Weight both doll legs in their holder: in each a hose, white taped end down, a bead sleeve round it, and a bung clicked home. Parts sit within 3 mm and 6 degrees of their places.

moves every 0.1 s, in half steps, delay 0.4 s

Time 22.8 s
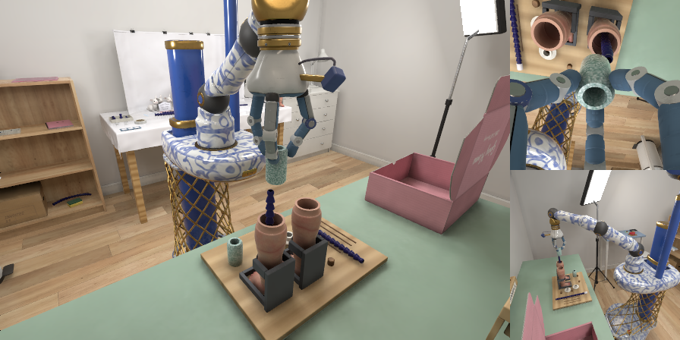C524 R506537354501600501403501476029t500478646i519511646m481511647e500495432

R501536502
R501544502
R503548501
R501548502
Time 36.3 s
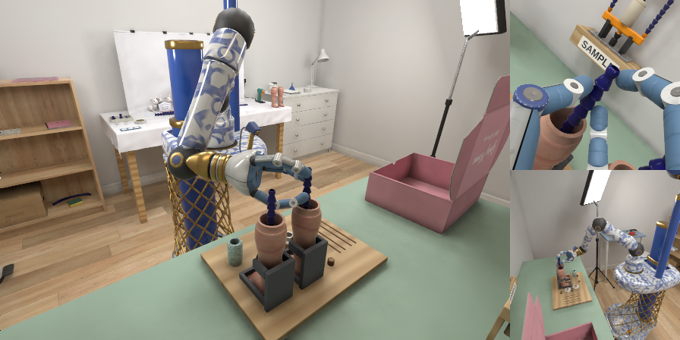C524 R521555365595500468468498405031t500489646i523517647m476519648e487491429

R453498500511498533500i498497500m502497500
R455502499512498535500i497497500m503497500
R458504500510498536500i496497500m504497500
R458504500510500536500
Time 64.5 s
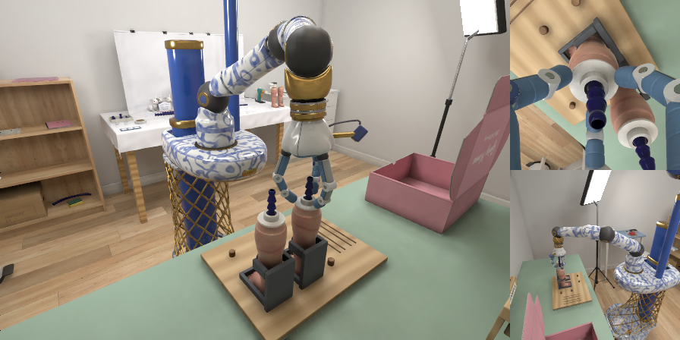C524 R524561365507600497448501415053t500464646i529517646m471517646e520495448

R471454569m501500500e502452569
R472478566
R476494549
R486502527
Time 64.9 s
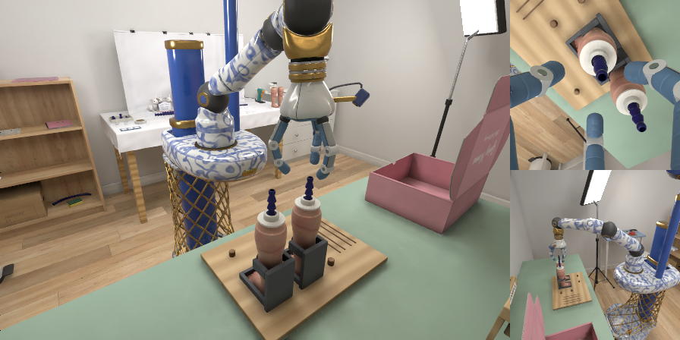C524 R520543372507600496448501414060t500462646i532519646m466519647e517487453

hold
hold
hold
hold
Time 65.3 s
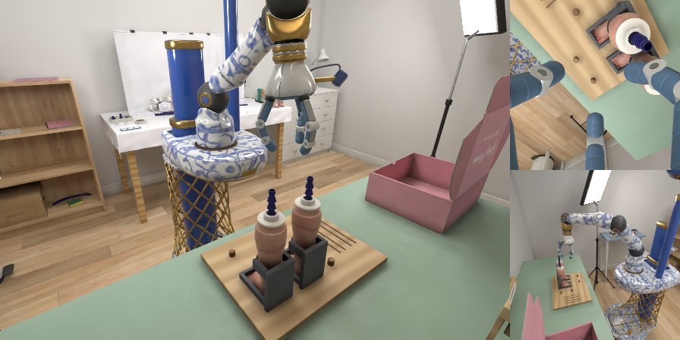C524 R516542381508600497448501414060t500462646i532519646m467519647e516480464

hold
hold
hold
hold
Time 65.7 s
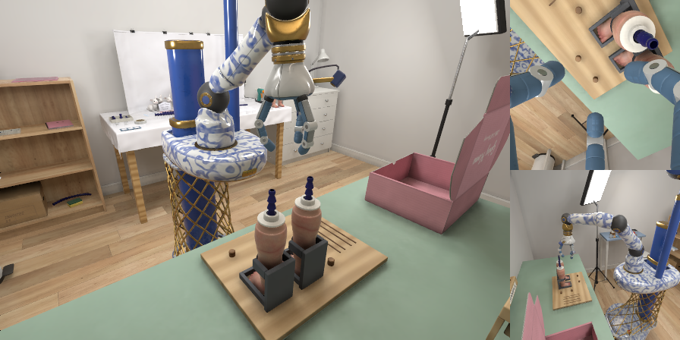C524 R516542381507600497448501414060t500462646i532519646m467519647e516480464

hold
hold
hold
hold
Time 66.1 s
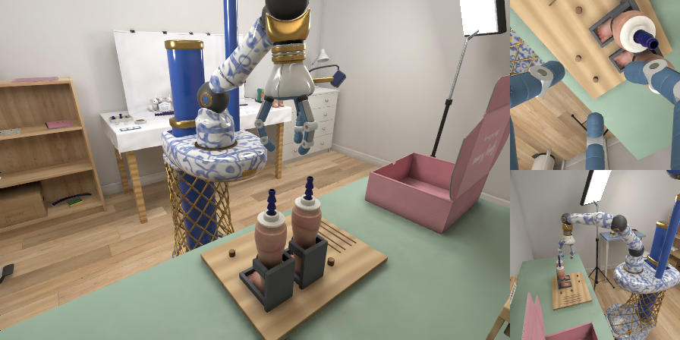C524 R516542381507600497448501414060t500462646i532519646m467519647e516480464

hold
hold
hold
hold
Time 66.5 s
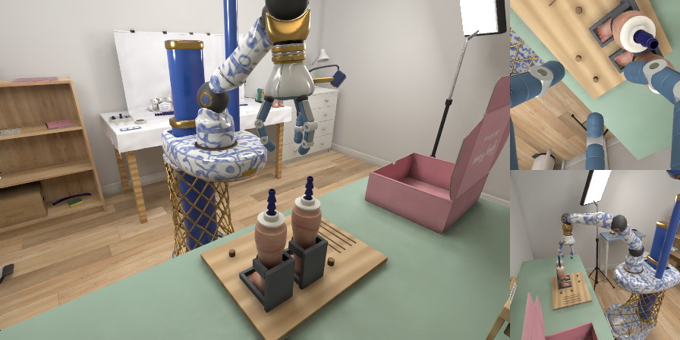C524 R516542381507600497448501414060t500462646i532519646m467519647e516480464

done
